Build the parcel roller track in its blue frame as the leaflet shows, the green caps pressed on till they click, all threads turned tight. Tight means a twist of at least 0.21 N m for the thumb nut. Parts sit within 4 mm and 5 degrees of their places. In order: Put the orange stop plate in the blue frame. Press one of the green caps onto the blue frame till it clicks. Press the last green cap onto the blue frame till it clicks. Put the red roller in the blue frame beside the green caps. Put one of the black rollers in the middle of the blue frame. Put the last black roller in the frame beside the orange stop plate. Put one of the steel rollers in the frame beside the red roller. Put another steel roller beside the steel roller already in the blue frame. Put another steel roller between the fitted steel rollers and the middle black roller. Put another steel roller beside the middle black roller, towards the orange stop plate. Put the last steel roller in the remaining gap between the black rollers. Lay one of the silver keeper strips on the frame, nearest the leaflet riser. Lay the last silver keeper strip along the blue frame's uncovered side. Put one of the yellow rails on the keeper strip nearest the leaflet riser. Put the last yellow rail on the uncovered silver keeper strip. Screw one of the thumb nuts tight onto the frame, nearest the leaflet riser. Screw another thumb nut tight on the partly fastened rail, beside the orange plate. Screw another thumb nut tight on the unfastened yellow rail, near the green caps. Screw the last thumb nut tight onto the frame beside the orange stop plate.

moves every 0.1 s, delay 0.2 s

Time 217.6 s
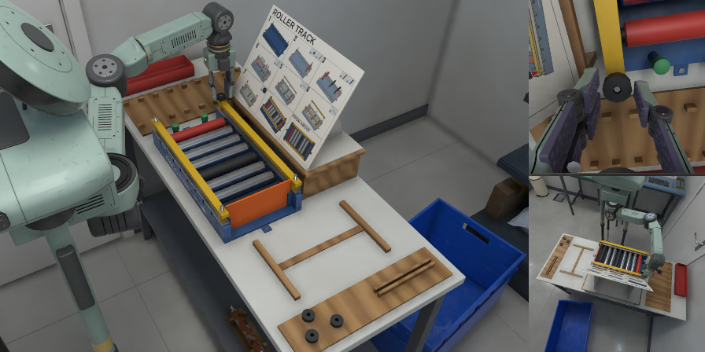C543 R474730602499600500408499461034e408680542

R500501500500441500500
R500502500500441500500
R500502500500442500500
R500502500500449500482
R500501500500487500500
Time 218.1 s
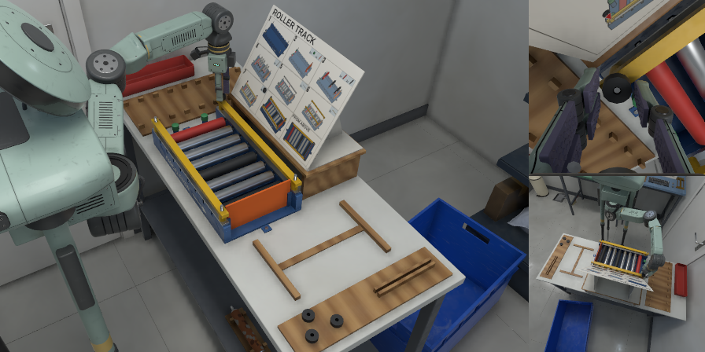C543 R474730602500600500497500400034e408676541

R500501500500528500500
R500500500500552500500
R500500501500557500500
R500500501500557500500
R500500501500555500500
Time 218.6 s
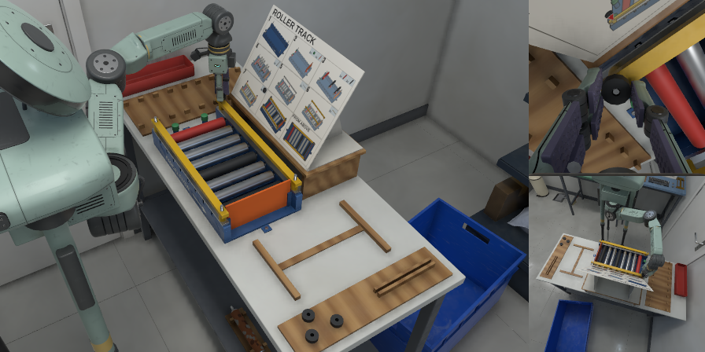C543 R474731602499600500479500402027e408676541

R500500501500557500500
R500500501500557499500
R500500501500556500500
R501500501500556500500
R501500501500556500500
